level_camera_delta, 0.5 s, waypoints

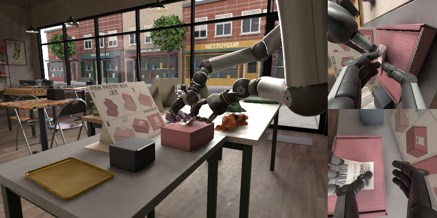R 74 214 1007, -47 76 -45, -78 -12 61, 47, tips 0 -33 145, 23 31 147, 0 32 147, -23 32 147. L 148 196 944, -65 57 50, 45 82 -35, 0, tips 0 6 141, 23 -16 146, 0 -11 143, -23 -16 146. Base. Camera 1115, 0 17 99, 100 1 0

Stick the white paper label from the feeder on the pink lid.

R501504500501500500502t500498501m500499500r500500500 L500500500500500500517t500510502i500492501m500493500r500492500 B500500500
